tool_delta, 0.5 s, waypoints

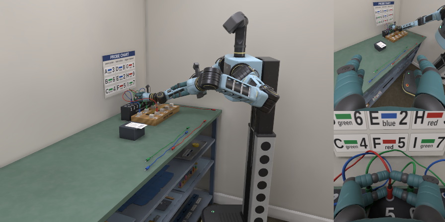R -238 551 2259, -90 5 43, 43 0 90, 0, tips 19 -6 109, 19 8 108, -19 12 108, -19 -10 107. L 92 293 1297, -31 40 86, 94 0 33, 112, tips 19 66 131, 19 -66 131, -19 -66 131, -19 66 131. Base. Camera 685, 0 28 96, 100 0 0

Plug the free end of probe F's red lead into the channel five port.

R502500500500500500500t500501497i500495495m500494495r500505496 L501500501500499500500t500500500 B500500500
